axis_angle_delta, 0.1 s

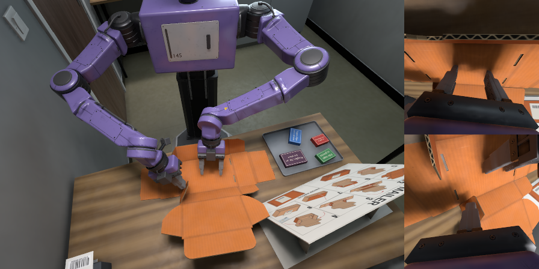R 569 -60 903, 18 42 -89, -10 91 41, 0. L 503 45 859, 43 -4 -90, 9 100 0, 60. Base. Camera 839 37 1579, -57 -2 -82, 3 100 -5

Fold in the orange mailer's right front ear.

right position: -0.7 -2.6 1.9; rotation: -0.12 0.91 0.39 5.1
left position: 0.2 0.0 -1.0; rotation: 0.09 0.95 -0.31 0.5; gripper: 6.0
base: 0.0 0.0 0.0
